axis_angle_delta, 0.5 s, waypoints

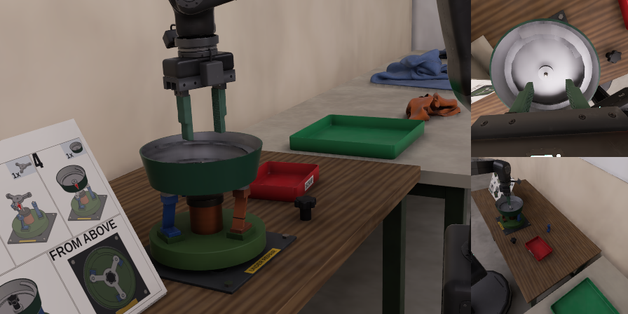R 555 93 221, -1 -1 -100, -56 -83 1, 54. Base. Camera 173 1063 465, 31 -91 -27, -95 -31 -6

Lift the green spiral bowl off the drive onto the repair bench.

position: 0.5 0.6 -0.7; rotation: 0.80 -0.58 0.14 0.4
base: 0.0 0.0 0.0
